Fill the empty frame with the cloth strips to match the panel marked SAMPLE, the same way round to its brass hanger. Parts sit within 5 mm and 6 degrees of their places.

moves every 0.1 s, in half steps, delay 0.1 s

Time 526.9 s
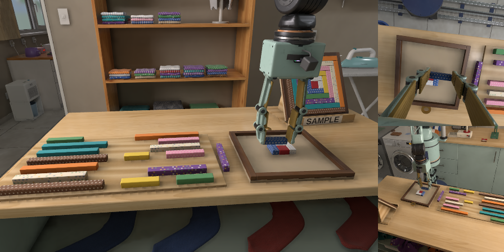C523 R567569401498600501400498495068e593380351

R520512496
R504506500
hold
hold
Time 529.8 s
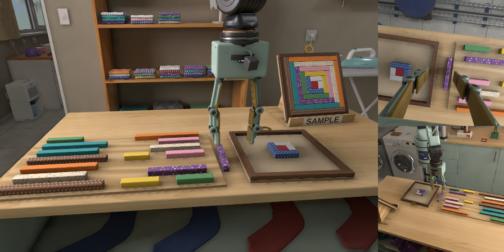C523 R527568400502600499400502494079e567389344

R369502497502498505500
R371502498
R373502499500498504500
R373506499500496504500
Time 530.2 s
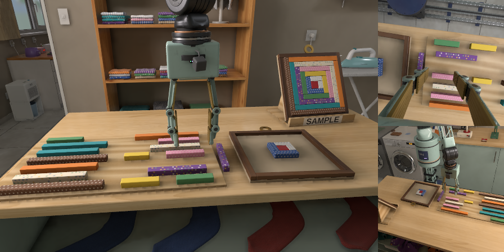C523 R499568400502600499400502493079e553398341

R372510501
R376512498
R394516498
R415518500502498505500
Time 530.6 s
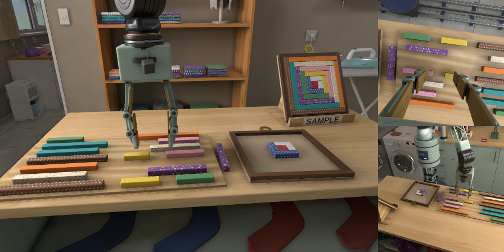C523 R473570399503600499400502492079e539411339

R448514501
R477510502
R495504502
hold
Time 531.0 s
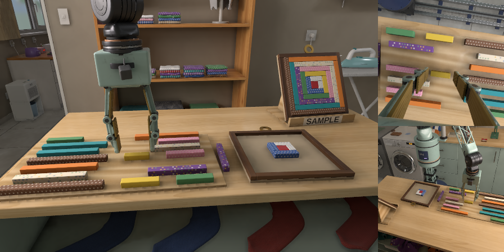C523 R466572399501600499400501491079e535415338

R502502501
hold
R500502500
R500510500
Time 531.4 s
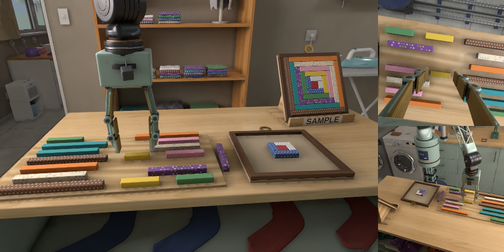C523 R466572399500600500400500491079e536415338

R502518501
R502526501
R500528500
R500524500
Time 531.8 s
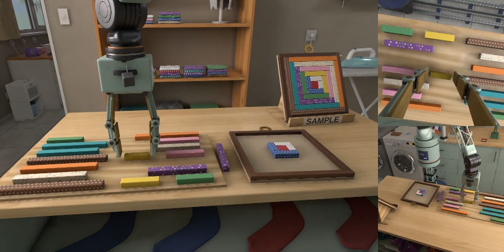C523 R466577399500600499400500491079e535418339

R500516500
R500508500
R500504500500500500481
hold
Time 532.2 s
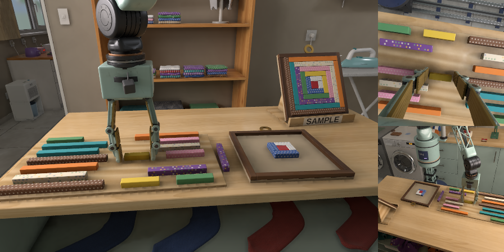C523 R466580399500600500400500491079e534419340

hold
hold
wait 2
R500498500
R500488500500500500490
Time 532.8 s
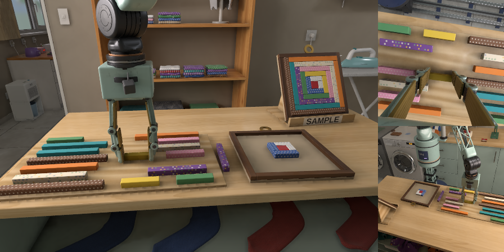C523 R466580399500600500400500491068e534419340

R502474501
R508460502500498500500
R521454502500492500500
R556458504500480500500
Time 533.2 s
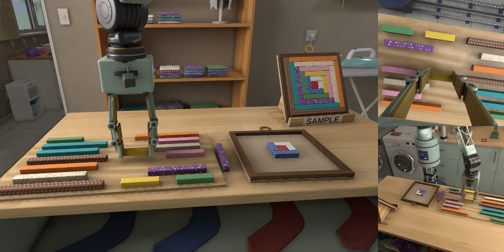C523 R467573400500600500401500490068e537413338

R592468508498468499500
R615480511498460499500
R624488511497456496500
R627496510497454496500
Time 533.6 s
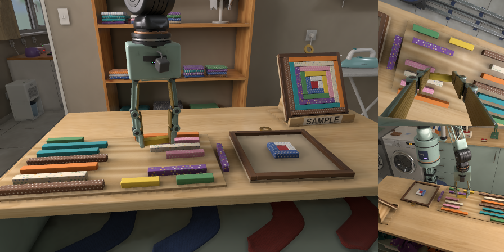C523 R488567401498600501406498465068e550400340

R629498511498452495500
R631500512498454495500
R628500513500454496500
R628500513500454496500
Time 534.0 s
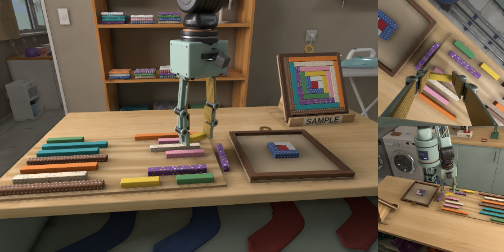C523 R515567404498600500424499435068e565391345

R626500512500454496500
R628500513498454495500
R628502513498454495500
R629502511499454497500
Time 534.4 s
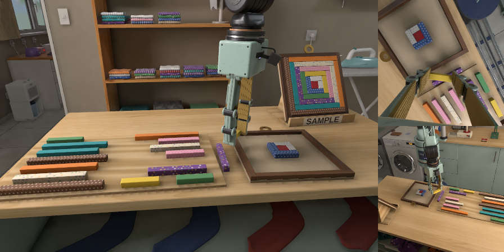C523 R543567406499600500452500412068e581385349

R629504511499454497500
R628508513500454496500
R623514513500456496500
R607520509500462496500
